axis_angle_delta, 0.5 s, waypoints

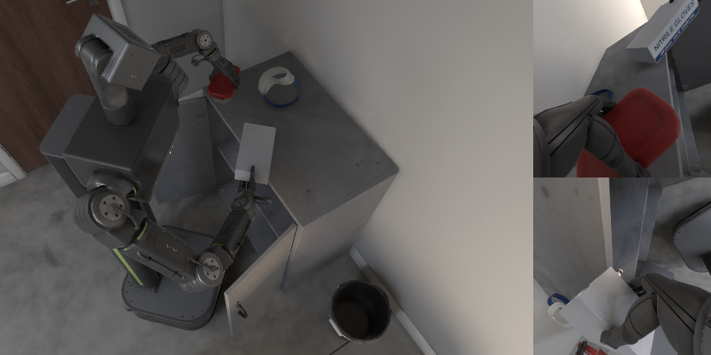R 320 219 956, -16 98 14, -3 14 -99, 61, tips 15 4 105, 18 78 105, 3 78 105, -11 77 102, -24 78 91. L 114 578 988, -7 1 -100, -99 9 7, 81, tips 16 14 101, 17 -96 100, 3 -92 104, -11 -92 101, -24 -90 84. Camera 484 -525 2223, -7 50 -86, 97 22 5

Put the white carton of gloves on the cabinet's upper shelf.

right position: -7.3 -9.1 0.1; rotation: 0.11 -0.04 0.99 5.6; gripper: 4.7; thumb: -0.6 1.9 -0.1; index: 0.0 -1.2 0.0; middle: 0.0 -0.7 0.0; ring: 0.0 -0.3 0.0; little: 0.3 0.0 0.0
left position: -8.4 -10.0 0.4; rotation: 0.12 0.91 -0.40 6.7; thumb: -0.4 -1.8 0.3; index: 0.0 1.1 0.4; middle: 0.0 0.5 0.1; ring: 0.0 0.4 0.1; little: 0.1 0.3 0.2
